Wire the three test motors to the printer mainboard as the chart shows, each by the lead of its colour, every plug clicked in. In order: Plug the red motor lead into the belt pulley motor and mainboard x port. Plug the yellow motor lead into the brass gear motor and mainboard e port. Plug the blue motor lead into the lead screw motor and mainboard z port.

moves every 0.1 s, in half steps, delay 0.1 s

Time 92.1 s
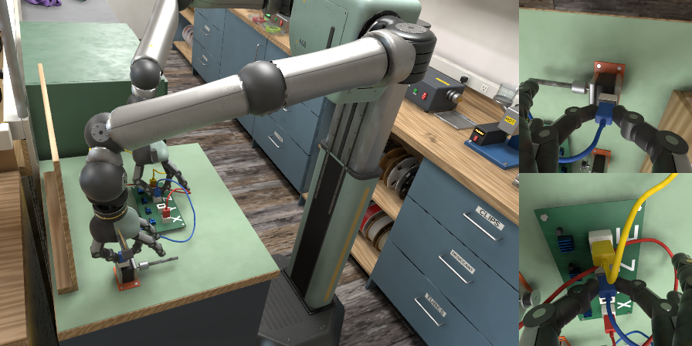C534 R457678472521596481589490545011t500486643i523577646m500514646r477577646e451565548 L453671404506598519411514456011t500515643i523422645m500486645r477422645e512574425

Rt500503498i500517490m500489495r500517490 Lt500496498i500486492m500510496r500483491
Rt500493501i500517490m500504500r500524485 Lt500506502i500480487m500495501r500480488
Rt500492502i500516490m500507501r500517489 Lt500507502i500484489m500493501r500484489
R502500501t500493502i500511492m500507501r500511492 Lt500507501m500493501r500489491
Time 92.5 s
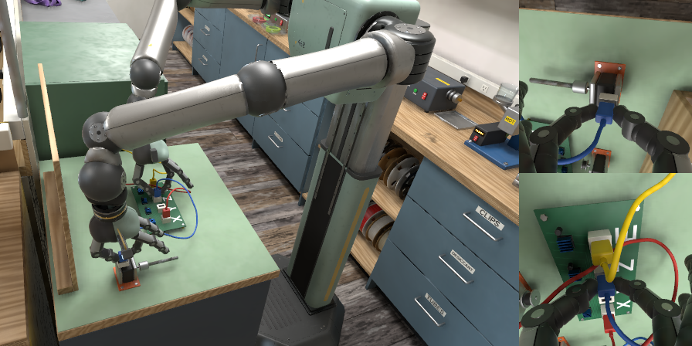C534 R457678473521596481589490545016t500482644i523593637m500516646r477596635e451565548 L453671404507598519411514456016t500518644i523407636m500484646r477406636e513574424

Ri500508494 Li500494496
Rt500499500m500501500 Lt500502500i500496497m500499500
R502494504 L508494506i500497498
R499478507r500502498 L510482500492500497500
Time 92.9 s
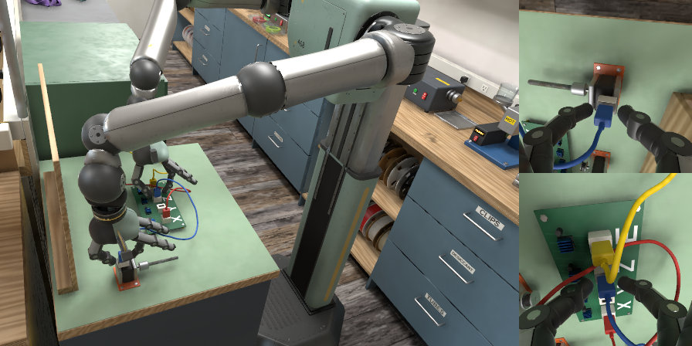C534 R457678473521596482589490545026t500477645i523602630m500521647r477601631e451565548 L453671404507598518411514456026t500523645i523398630m500479647r477398629e513573424

R496458512502500501500 L511472493485500493500i500498498
R494436521502500504500 L513468490477498490500i500499499
R490420525505500507500 L520468488473498486500i500499499
R491410531507500508500e499432520 L527468488468500485500i500498498
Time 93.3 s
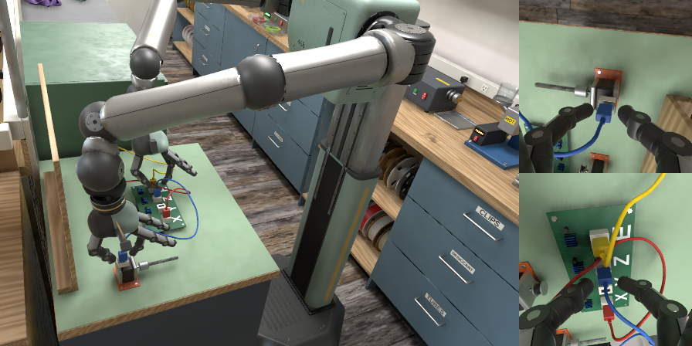C534 R455668476518597482589491545025t500478645i523602629m500521647r477601631e450556553 L454666401512599506412514454026t500523645i523399631m500479646r477398629e511569426

R494410533505502509500e503432522 L538472494469500488500
R500434541507502511500 L549480506478500493500
R508466547507500511500 L555488518487500500500
R509482546508500512500 L554492525492500504500e547484435
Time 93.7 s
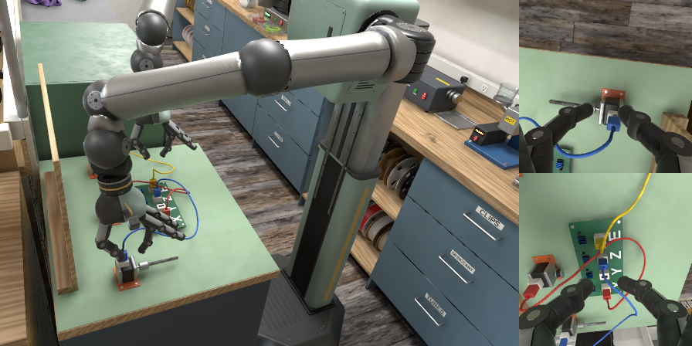C534 R454652484511599487590496544025t500478645i523603629m500521647r477601631e450544560 L462661400519597487413511452026t500523645i523399631m500479646r477398629e517560415

R510486554510500513500 L558494530493500505500
R518494571512502514500 L568494539494502508500
R521500589513502518500 L582492548494502511500e562472442
R525502597514502521500 L590490554494502511500e551460459
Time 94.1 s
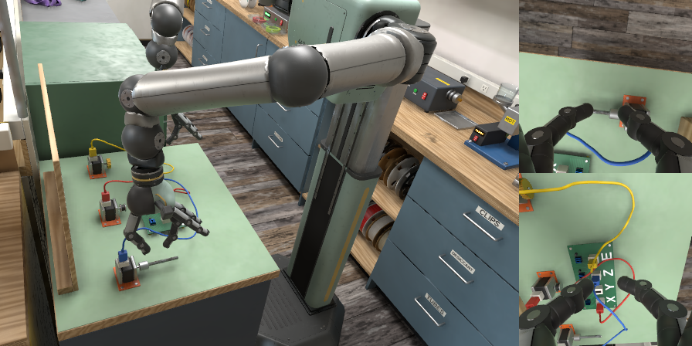C534 R456650497500600494590502543025t500478645i523603629m500521647r477601631e450539567 L475659406513597481412503452026t500523645i523399631m500479646r477398629e531555401

R526502600514502521500 L594492555493502509500e541466471
R527504601515502522500 L596492553493502509500e533464481
R524502598515502522500 L594490552493502509500e527472486
R522500591515502520500 L591486549493502509500e523482487
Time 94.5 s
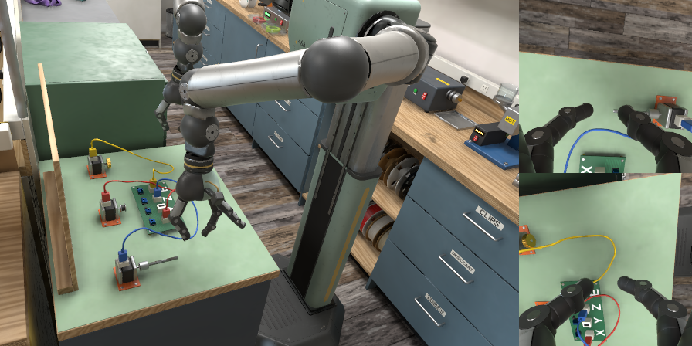C534 R461650519483598505589513543025t500478645i523603629m500521647r477601631e451536571 L495657417504597475412492454026t500523645i523399631m500479646r477398629e539547395

R522498581513502518500 L585482547493502509500e510476497
R519496566512500514500 L580476544493502509500e499462507
R514494547508500509500 L571472539494502508500e494466513
R506498528 L559476532496500505500e493478512
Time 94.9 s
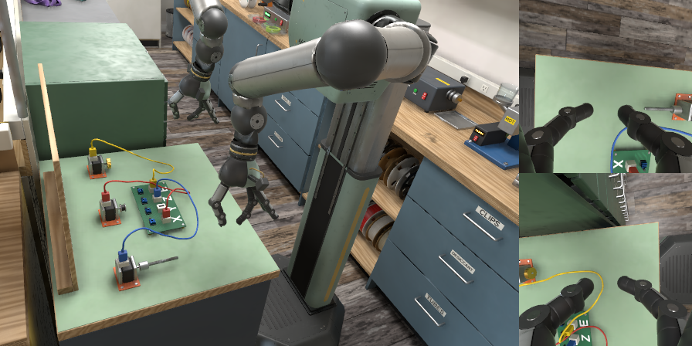C534 R465650535472595513588520544025t500478645i523603629m500521647r477601631e452535571 L512653427496595470412482456026t500523645i523399631m500479646r477398629e540541396

R503498510 L543482524498500503500e489478514
R502498501502500501500 L521490512e490482513
L508496503
hold
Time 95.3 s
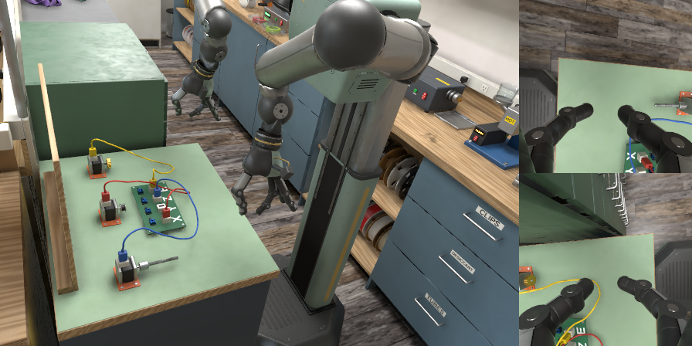C534 R465650538470594514587521544025t500478645i523603629m500521647r477601631e452535570 L519650431493594468412479457026t500523645i523399631m500479646r477398629e539537398

hold
hold
hold
hold
R503500502 L497500500
